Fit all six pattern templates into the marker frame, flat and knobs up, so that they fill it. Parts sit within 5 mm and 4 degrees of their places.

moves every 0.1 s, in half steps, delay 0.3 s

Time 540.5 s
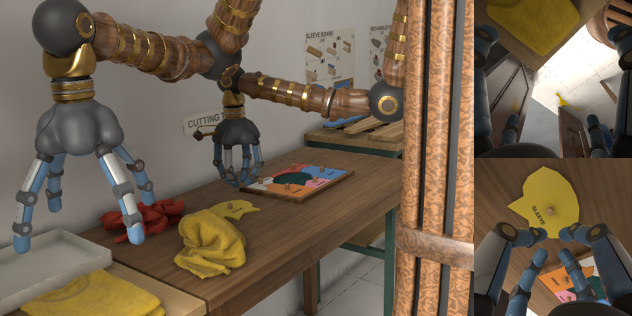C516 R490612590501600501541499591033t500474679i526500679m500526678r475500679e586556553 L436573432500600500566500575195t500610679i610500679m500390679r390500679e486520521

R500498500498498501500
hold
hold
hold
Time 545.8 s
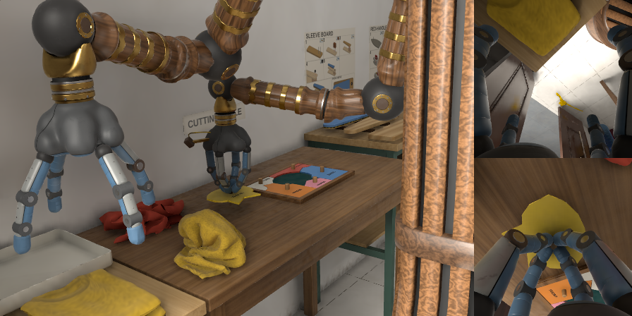C516 R486615589500600500537500593008t500486678i514500679m500514678r487500679e584555555 L436573432500600500566500575195t500610679i610500679m500390679r390500679e486520521

R561480566
R566484568500498500500
R566488568500498500500
R566494568
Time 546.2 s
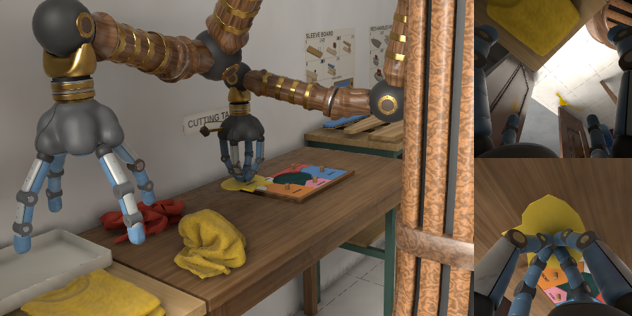C516 R497611600500600500536500593008t500486678i514500679m500514678r487500679e588556553 L437573432500600500566500575195t500610679i610500679m500390679r390500679e486520521

R566500568500498497500
R565504570
R565508570502498499500
R566514568
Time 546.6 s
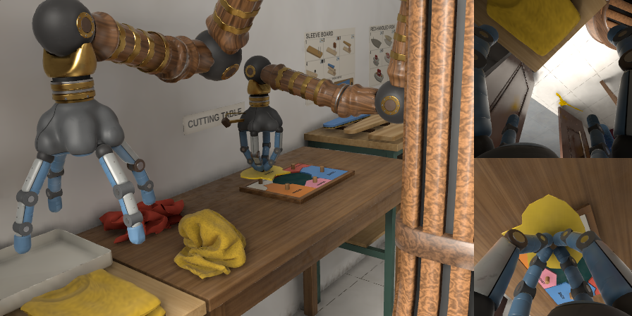C516 R509609614499600500536501593008t500486678i514500679m500514678r487500679e592556552 L437573432500600500566500575195t500610679i610500679m500390679r390500679e486520521

R563518565502498499500
R555520558
R545518546500498500500
R533514532e509498516
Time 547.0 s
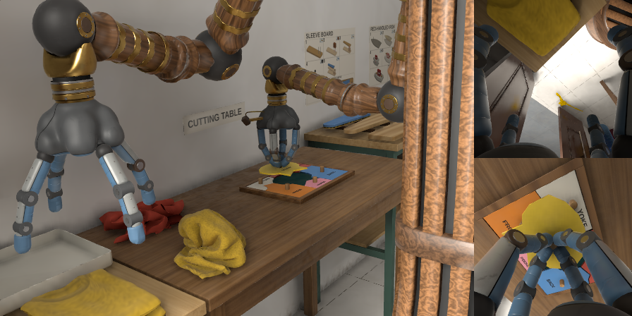C516 R524612630500600499534501594008t500486678i514500679m500514678r487500679e594556554 L437573432500600500566500575195t500610679i610500679m500390679r390500679e486520521

R521508522
R513502510
hold
hold
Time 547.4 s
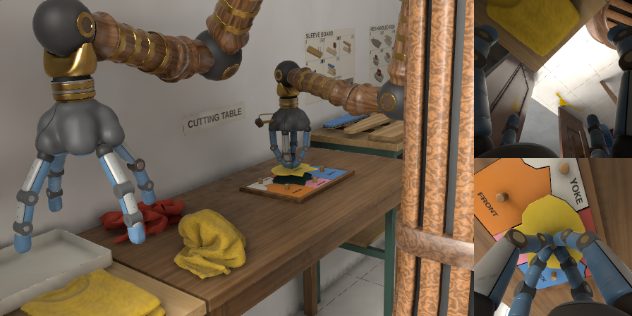C516 R534616641500600499532501595008t500486678i514500679m500514678r487500679e595556557 L437573432500600500566500575195t500610679i610500679m500390679r390500679e486520521

Ri478501487r523502486
hold
hold
R499498498
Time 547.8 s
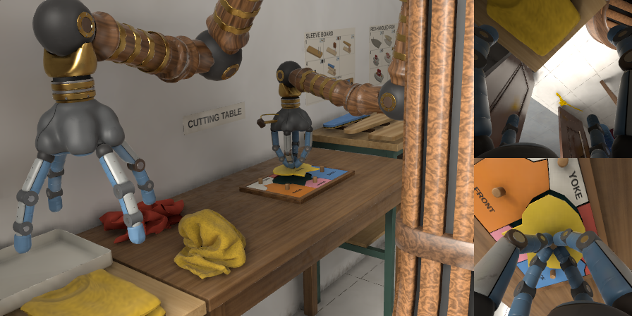C516 R535617642500600499533501595008t500486678i514500679m500514678r487500679e596556558 L437573432500600500566500575195t500610679i610500679m500390679r390500679e486521521

hold
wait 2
R502510499
R502522499
R502524499
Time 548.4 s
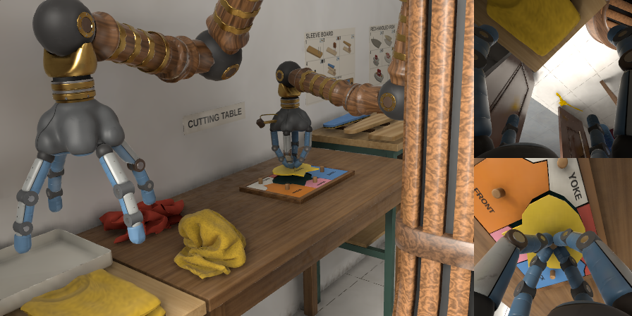C516 R535617642500600499533501595008t500487678i514500679m500514678r487500679e595556558 L437573432500600500566500575195t500610679i610500679m500390679r390500679e486521521

R503522497503498500500
R502516499
R500510497500500500500
R502508499
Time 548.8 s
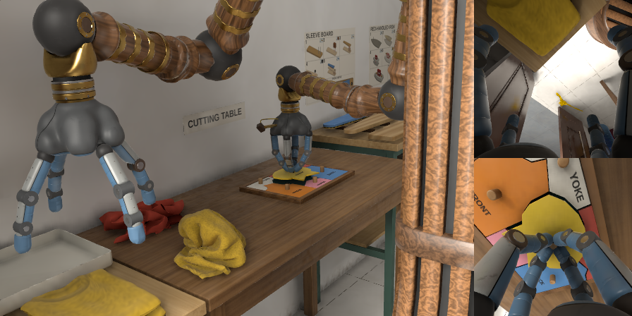C516 R535621642500600499533501595008t500487678i514500679m500514678r487500679e595556558 L437573432500600500566500575195t500610679i610500679m500390679r390500679e486521521

R502506499
R502502499
hold
hold
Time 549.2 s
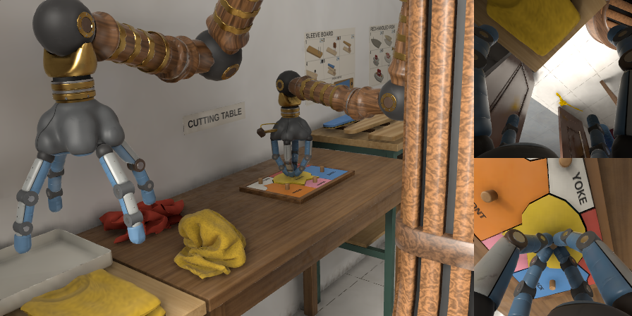C516 R535624642500600500532500595008t500487678i514500679m500514678r487500679e596556557 L437573432500600500566500575195t500610679i610500679m500390679r390500679e486521521

Rt500509495i483501491m500485491r517501491
Rt500503498i494500497m500495497r506500497
Rt500499500i501500500m500501500r499500500
Rt500499500m500501500
Rt500498499i502500499m500501499r498500499
Rt500498499i502500499m500502499r498500499
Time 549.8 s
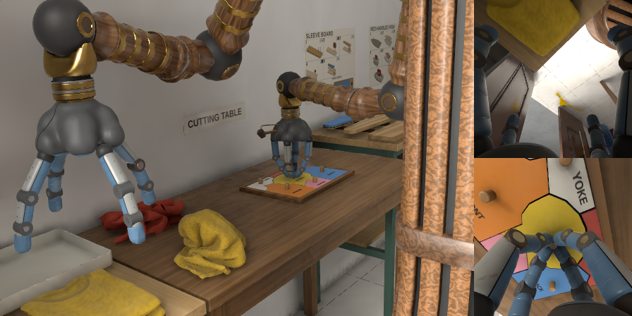C516 R535625642500600500532500595010t500486678i514500680m500515679r486500680e596556557 L437573432500600500566500575195t500610679i610500679m500390679r390500679e486521521

Rt500494500i507500499m500505499r493500499
Rt500491501i510500500m500510501r490500500
Ri508500500m500508501
hold
Rr498500500
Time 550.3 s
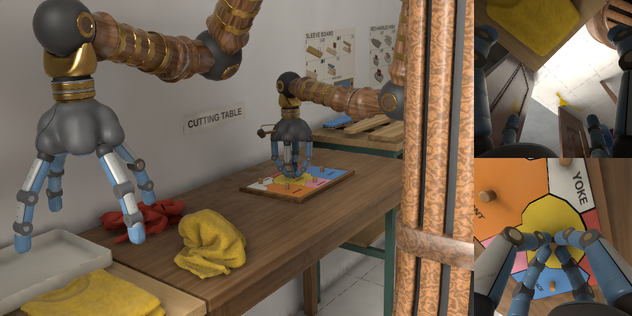C516 R535625642500600500532500595016t500482678i518500679m500518678r483500679e596556557 L437573432500600500566500575195t500610679i610500679m500390679r390500679e486521521

hold
R502494499
R502486499
R502476499
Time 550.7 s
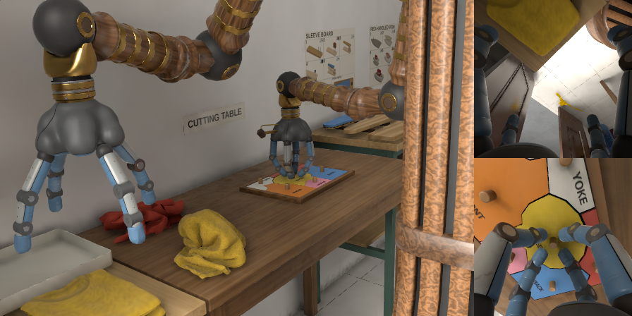C516 R535625642500600500532500595032t500475678i526500679m500526679r474500679e596556557 L437573432500600500566500575195t500610679i610500679m500390679r390500679e486521521

R502466499
R502456499
R499442498
R499432498
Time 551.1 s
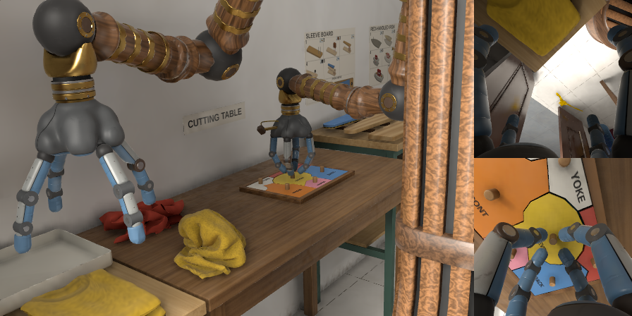C516 R535621642500600500532500595032t500475678i526500679m500526679r474500679e596556557 L437573432500600500566500575195t500610679i610500679m500390679r390500679e486521521

R502420499
R502414499
R502440499
R502472499
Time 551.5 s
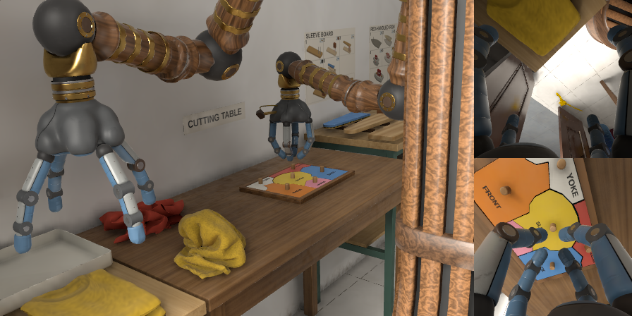C516 R535609642500600500532500595032t500475678i526500679m500526679r474500679e595556558 L437573432500600500566500575195t500610679i610500679m500390679r390500679e486521521

R502486499
R500488500
R500488497
R500486497
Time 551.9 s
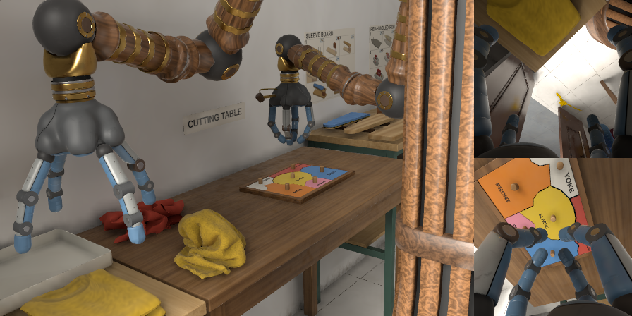C516 R535596642500600500532500595032t500475678i526500679m500526679r474500679e595555561 L437573432500600500566500575195t500610679i610500679m500390679r390500679e486521521

R502486499
R502486499
R499486498e510496518
R497484500e518496524
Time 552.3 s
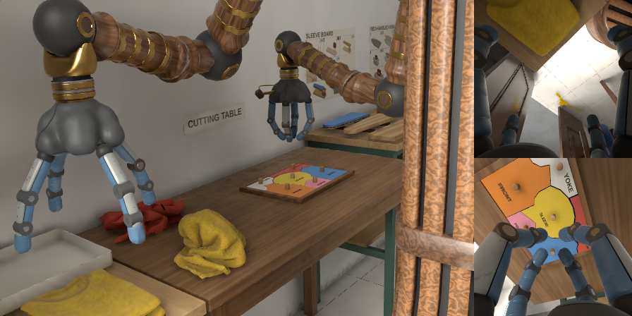C516 R535594642500600500532500595032t500475678i526500679m500526679r474500679e594555562 L437573432500600500566500575195t500610679i610500679m500390679r390500679e486521521

R503486500e518496524
R502486499e521494524
R491478505503500503500e531488542
R488474508e544484557
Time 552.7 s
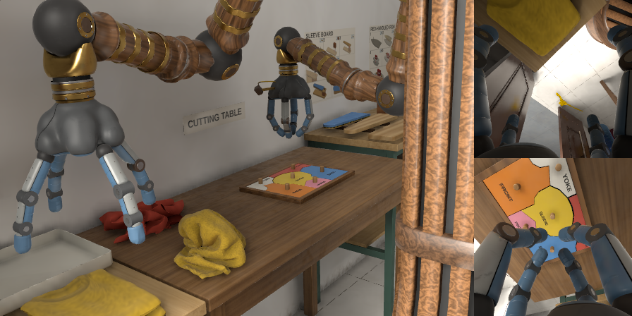C516 R535591642500600500532500595032t500475678i526500679m500526679r474500679e596554565 L437573432500600500566500575195t500610679i610500679m500390679r390500679e486521521

R501484502e555480561
R513494491497500500500e564478556
R515474490496500498500e559470563
R509448495e553458581
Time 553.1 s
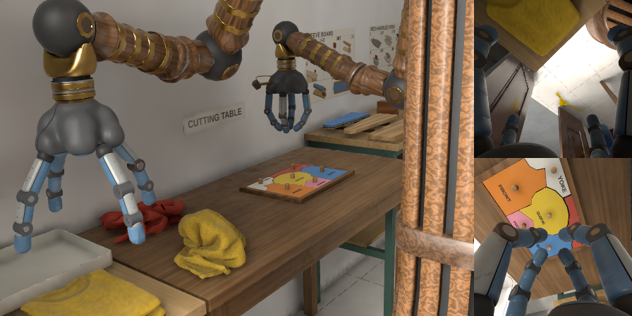C516 R533586643499600502532498595032t500475678i526500679m500526679r474500679e603552573 L437573432500600500566500575195t500610679i610500679m500390679r390500679e486521521

R503448497e544456576
R502464499e528466555
R499480498e512482529
hold
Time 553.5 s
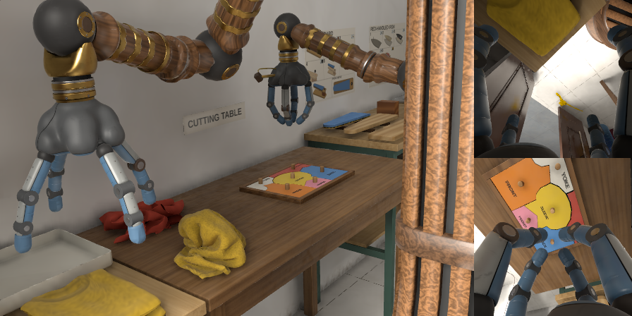C516 R535580642501600501532498595032t500475679i526500679m500526679r474500679e616546586 L437573432500600500566500575195t500610679i610500679m500390679r390500679e486521521

R499496498498500501500
hold
hold
hold
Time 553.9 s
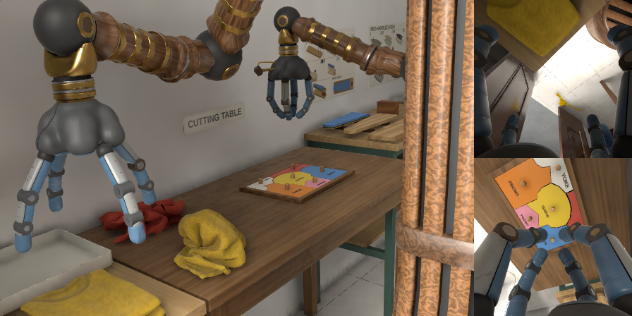C516 R535576642500600500532500595032t500475679i526500679m500526679r474500679e620542593 L437573432500600500566500575195t500610679i610500679m500390679r390500679e486521521

hold
hold
hold
hold
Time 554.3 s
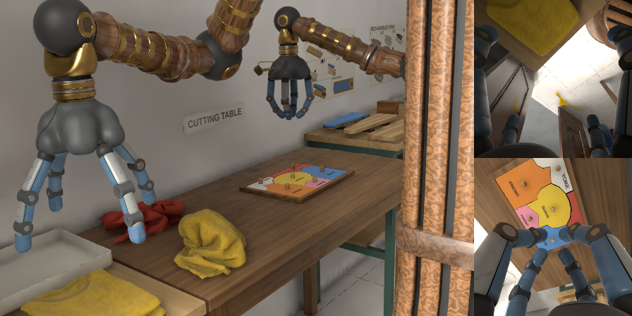C516 R535576642500600500532500595032t500475679i526500679m500526679r474500679e620542593 L437573432500600500566500575195t500610679i610500679m500390679r390500679e486521521

hold
hold
hold
hold
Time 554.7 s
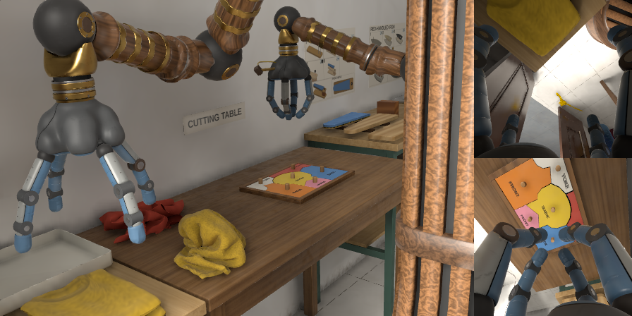C516 R535576642500600500532500595032t500475679i526500679m500526679r474500679e620542593 L437573432500600500566500575195t500610679i610500679m500390679r390500679e486521521

done
